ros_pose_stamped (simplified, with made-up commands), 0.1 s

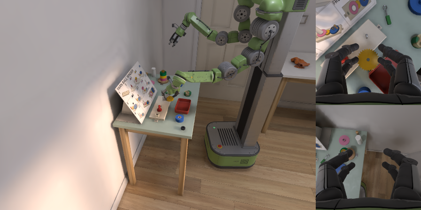R 586 -335 302, 57 -5 -82, -8 -100 0, 70, tips 18 -43 147, 18 43 147, -18 43 147, -18 -43 147. L 623 208 107, 27 -47 -84, -86 -51 0, 43, tips 18 29 147, 18 -30 147, -18 -32 147, -18 32 147. Base. Camera 644 1379 902, 4 -80 -60, -100 -3 -3
right_pose: {position: {x: 0.5858, y: -0.3351, z: 0.3022}, orientation: {x: 0.953, y: -0.039, z: 0.301, w: 0.014}}
right_gripper: {position: 0.0699}
right_thumb: {thumb_x: 0.0184, thumb_y: -0.0432, thumb_z: 0.1468}
right_index: {index_x: 0.0184, index_y: 0.0428, index_z: 0.1467}
right_middle: {middle_x: -0.0184, middle_y: 0.0428, middle_z: 0.1466}
right_ring: {ring_x: -0.0184, ring_y: -0.0428, ring_z: 0.1466}
left_pose: {position: {x: 0.6230, y: 0.2080, z: 0.1071}, orientation: {x: 0.835, y: -0.474, z: 0.243, w: 0.141}}
left_gripper: {position: 0.0430}
left_thumb: {thumb_x: 0.0184, thumb_y: 0.0295, thumb_z: 0.1467}
left_index: {index_x: 0.0184, index_y: -0.0295, index_z: 0.1466}
left_middle: {middle_x: -0.0184, middle_y: -0.0317, middle_z: 0.1468}
left_ring: {ring_x: -0.0184, ring_y: 0.0319, ring_z: 0.1469}
base: {forward: 0.0000, left: 0.0000, turn_left: 0.000}

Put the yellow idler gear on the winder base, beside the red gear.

right_pose: {position: {x: 0.5853, y: -0.3396, z: 0.3010}, orientation: {x: 0.953, y: -0.040, z: 0.301, w: 0.013}}
right_gripper: {position: 0.0702}
right_thumb: {thumb_x: 0.0184, thumb_y: -0.0430, thumb_z: 0.1468}
right_index: {index_x: 0.0184, index_y: 0.0435, index_z: 0.1462}
right_middle: {middle_x: -0.0184, middle_y: 0.0435, middle_z: 0.1462}
right_ring: {ring_x: -0.0184, ring_y: -0.0425, ring_z: 0.1462}
left_pose: {position: {x: 0.6226, y: 0.2046, z: 0.1081}, orientation: {x: 0.835, y: -0.474, z: 0.241, w: 0.139}}
left_gripper: {position: 0.0435}
left_thumb: {thumb_x: 0.0184, thumb_y: 0.0297, thumb_z: 0.1467}
left_index: {index_x: 0.0184, index_y: -0.0300, index_z: 0.1467}
left_middle: {middle_x: -0.0184, middle_y: -0.0107, middle_z: 0.1418}
left_ring: {ring_x: -0.0184, ring_y: 0.0114, ring_z: 0.1419}
base: {forward: 0.0009, left: 0.0007, turn_left: 0.000}
